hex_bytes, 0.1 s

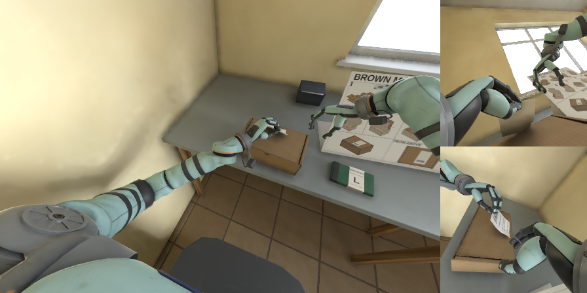R 306 391 358, -25 96 -13, -55 -3 83, 37, tips 13 14 104, 18 64 105, 4 64 106. L 175 403 377, 84 47 26, -28 80 -53, 0, tips 13 -38 102, 18 -45 104, 3 -45 102. Base. Head 21 44. Camera 549, -4 79 62, 100 5 0

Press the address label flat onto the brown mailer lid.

8008008008008008008A88008008008008008008008008007F0867817800800800FFF800800800800800800800800800800800800800800
